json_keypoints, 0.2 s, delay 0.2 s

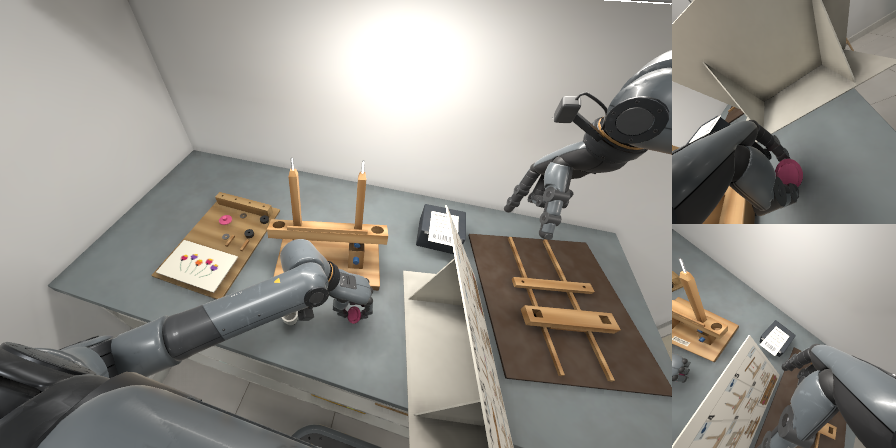R 523 -191 336, -46 8 -88, 89 6 -46, 70, tips 17 -13 122, 29 103 124, 6 44 75, -13 40 67. L 413 65 32, -3 -3 -100, -36 93 -2, 12, tips 17 -25 123, 25 -62 124, 6 -45 63, -14 -43 56. Base. Head 17 49. Camera 125 23 684, 63 19 -75, 29 -96 0
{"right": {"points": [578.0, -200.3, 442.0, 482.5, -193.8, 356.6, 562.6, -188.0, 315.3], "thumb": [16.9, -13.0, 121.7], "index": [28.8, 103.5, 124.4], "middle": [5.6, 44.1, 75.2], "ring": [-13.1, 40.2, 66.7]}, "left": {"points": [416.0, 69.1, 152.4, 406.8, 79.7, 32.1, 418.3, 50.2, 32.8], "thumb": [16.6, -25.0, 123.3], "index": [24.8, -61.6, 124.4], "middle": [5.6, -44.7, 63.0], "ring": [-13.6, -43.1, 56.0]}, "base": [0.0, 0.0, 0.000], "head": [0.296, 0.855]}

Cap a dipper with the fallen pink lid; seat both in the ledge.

{"right": {"points": [578.1, -200.3, 441.9, 482.7, -193.9, 356.5, 562.7, -188.1, 315.3], "thumb": [17.1, -13.2, 121.6], "index": [29.5, 105.7, 123.4], "middle": [5.6, 44.1, 75.1], "ring": [-13.3, 40.2, 66.1]}, "left": {"points": [405.3, 78.4, 142.0, 398.2, 82.4, 21.9, 408.5, 65.3, 22.3], "thumb": [18.2, -33.1, 121.6], "index": [24.0, -54.9, 122.2], "middle": [5.6, -44.7, 62.9], "ring": [-13.4, -42.6, 56.4]}}
